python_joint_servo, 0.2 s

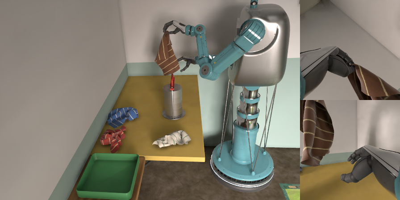R joints -4 -1 -8 105 12 -19 32, 508 -114 160, 59 58 -56, 81 -42 42, 51, tips 15 14 124, 21 80 125, 4 80 125. L joints 42 1 -47 115 -39 -70 45, 556 9 457, 86 -3 -50, -50 2 -86, 0, tips 16 -42 122, 21 -56 124, 4 -57 124. Torso joints 391. Base. Camera 118 1585 865, 31 -82 -48, -95 -31 -8
right.servo_j([-0.068, -0.010, -0.145, 1.828, 0.214, -0.326, 0.566])
right.gripper.move(0.051)
right.move_thumb(0.015, 0.014, 0.124)
right.move_index(0.021, 0.080, 0.125)
right.move_middle(0.004, 0.080, 0.125)
left.servo_j([0.736, 0.025, -0.818, 2.003, -0.678, -1.220, 0.784])
left.gripper.move(0.000)
left.move_thumb(0.016, -0.042, 0.122)
left.move_index(0.021, -0.056, 0.124)
left.move_middle(0.004, -0.057, 0.124)
torso.move(0.391)
base.move(0.000, 0.000, 0.000)

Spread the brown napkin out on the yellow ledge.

right.servo_j([-0.069, -0.029, -0.159, 1.782, 0.154, -0.261, 0.709])
right.gripper.move(0.050)
right.move_index(0.021, 0.078, 0.125)
left.servo_j([0.778, 0.022, -0.867, 1.974, -0.729, -1.302, 0.834])
left.move_thumb(0.016, -0.047, 0.121)
left.move_index(0.021, -0.051, 0.122)
left.move_middle(0.004, -0.055, 0.123)
